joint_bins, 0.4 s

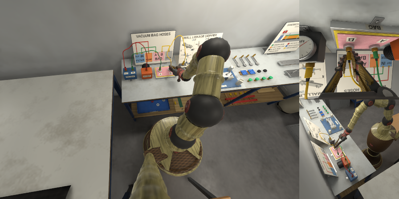R joints 32 17 50 92 -44 -42 17, 673 -249 83, 86 1 -51, -1 100 0, 16. Torso joints 260. Camera 32 172 870, 41 -12 -91, -28 -96 0

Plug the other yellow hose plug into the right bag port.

129 126 130 127 131 123 125 0 128
